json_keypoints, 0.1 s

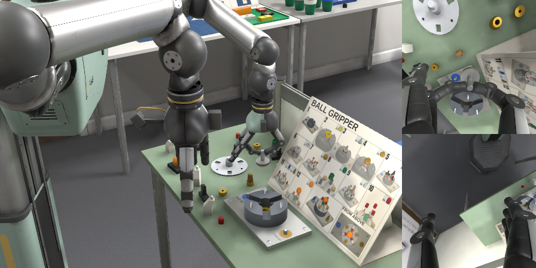R 361 -302 395, 0 0 -100, 0 100 0, 126, tips 0 -75 145, 23 74 147, 0 74 147, -23 74 147. L 520 247 125, 0 -1 -100, 100 0 0, 7, tips 0 15 128, 23 -81 144, 0 -10 130, -23 -89 140. Base. Camera 440 -1092 897, -6 88 -46, 100 5 -4
{"right": {"points": [361.4, -302.0, 515.0, 361.1, -375.1, 395.1, 361.2, -229.0, 395.0], "thumb": [0.0, -75.3, 145.1], "index": [23.0, 73.7, 146.7], "middle": [0.0, 73.7, 146.7], "ring": [-23.0, 73.6, 146.7]}, "left": {"points": [520.3, 247.6, 245.1, 534.1, 247.0, 125.2, 506.9, 247.0, 125.1], "thumb": [0.0, 14.8, 128.4], "index": [23.0, -81.1, 144.1], "middle": [0.0, -10.2, 130.2], "ring": [-23.0, -88.7, 140.3]}, "base": [0.0, 0.0, 0.000]}

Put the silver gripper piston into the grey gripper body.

{"right": {"points": [361.4, -302.3, 514.9, 361.1, -375.4, 395.0, 361.2, -229.3, 394.9], "index": [23.0, 73.6, 146.8]}, "left": {"points": [520.2, 186.4, 249.3, 530.4, 185.5, 129.4, 510.4, 185.7, 129.3], "thumb": [0.0, 10.6, 126.4], "index": [23.0, -80.3, 144.5], "middle": [0.0, -4.4, 127.2], "ring": [-23.0, -89.6, 139.8]}}
